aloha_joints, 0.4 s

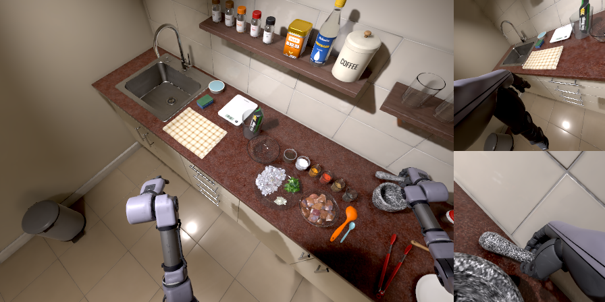R joints 18 35 52 10 -32 30, 525 -672 927, 13 -13 -98, 79 -59 18, 20, tips 15 30 124, 22 65 125, 5 65 125, -12 43 56, -28 40 51. L joints 28 27 95 26 -86 2, 592 425 1128, 0 0 -100, -100 0 0, 96, tips 15 12 123, 26 -105 124, 5 -106 125, -16 -106 122, -40 -102 103. Torso joints 611. Base. Camera 277 231 1896, 52 -8 -85, -19 -98 -2
[0.491, 0.463, 1.665, 0.458, -1.500, 0.042, 1.00, 0.015, 0.012, 0.123, 0.026, -0.105, 0.124, 0.005, -0.106, 0.125, -0.016, -0.106, 0.122, -0.040, -0.102, 0.103, 0.320, 0.607, 0.900, 0.176, -0.565, 0.521, 0.21, 0.015, 0.030, 0.124, 0.022, 0.065, 0.125, 0.005, 0.065, 0.125, -0.012, 0.043, 0.056, -0.028, 0.040, 0.051, 0.611, 0.000, 0.000, 0.000]

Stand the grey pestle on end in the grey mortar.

[0.491, 0.462, 1.665, 0.458, -1.500, 0.042, 1.00, 0.015, 0.012, 0.123, 0.026, -0.105, 0.124, 0.005, -0.106, 0.125, -0.016, -0.106, 0.122, -0.040, -0.102, 0.103, 0.366, 0.544, 0.933, -0.130, -0.702, 0.464, 0.05, 0.020, 0.064, 0.108, 0.021, 0.047, 0.118, 0.005, 0.047, 0.117, -0.012, 0.043, 0.056, -0.028, 0.040, 0.051, 0.611, 0.000, 0.000, 0.000]
